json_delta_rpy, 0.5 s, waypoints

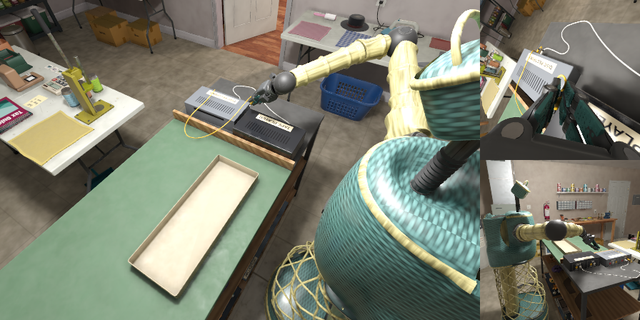R 715 -357 178, 68 -14 -72, -73 -29 -62, 10. Base. Camera 192 474 919, 37 -51 -78, -80 -59 0

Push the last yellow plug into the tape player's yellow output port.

{"arm": {"position": {"x": -79.3, "y": -165.9, "z": -49.4}, "rotation": {"roll": 0.0, "pitch": 10.0, "yaw": -5.7}, "grip": 0.00}}
